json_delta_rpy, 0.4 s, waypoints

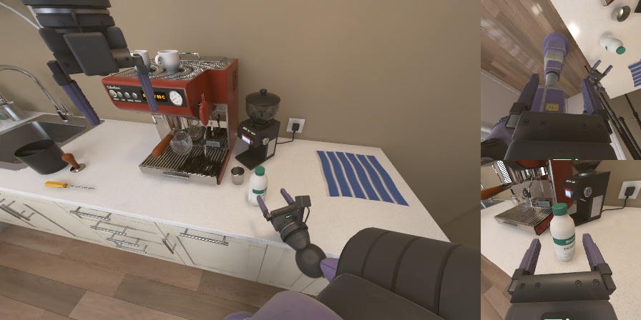R 274 -285 148, 97 -26 -4, -26 -97 0, 68. L 378 -33 444, 0 0 -100, 0 -100 0, 68. Camera 92 -50 544, 62 -42 -67, -56 -83 0

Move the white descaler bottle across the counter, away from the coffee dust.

{"right": {"position": {"x": 85.0, "y": -22.7, "z": -39.6}, "rotation": {"roll": 0.1, "pitch": 0.0, "yaw": 0.0}}, "left": {"position": {"x": 0.8, "y": -0.3, "z": -0.1}}}
